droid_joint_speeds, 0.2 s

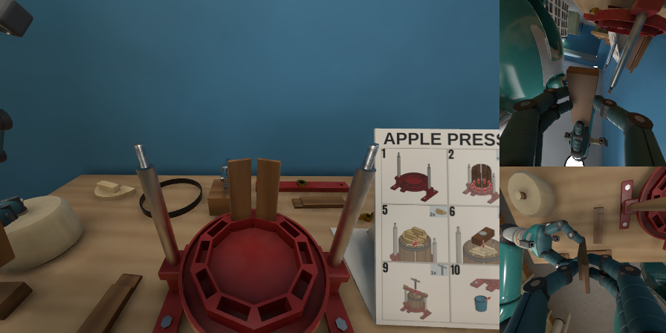R joints 110 3 -74 71 -77 78 5, 322 246 284, -10 19 -98, -10 -98 -18, 8, tips 0 -12 145, 12 13 146, -12 13 146. L joints 20 62 -34 77 -14 97 -17, 318 273 208, -18 -96 20, 97 -21 -13, 29, tips 0 22 144, 12 -26 147, -12 -22 146. Torso joints 482. Base. Head 0 28. Camera 199 0 345, 88 0 -47, 0 -100 0

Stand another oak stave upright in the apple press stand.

[0.00, 0.00, 0.00, 0.01, 0.00, 0.00, 0.00, 1.00, 0.000, -0.005, 0.001, 0.000, 0.000, 0.000, 0.000, 0.000, 0.000, 0.00, 0.00, 0.00, 0.00, 0.00, 0.00, 0.00, 0.89, 0.000, 0.030, 0.020, 0.000, -0.027, 0.012, 0.000, -0.026, 0.017, 0.000, 0.000, 0.000, 0.00, 0.00, 0.00]
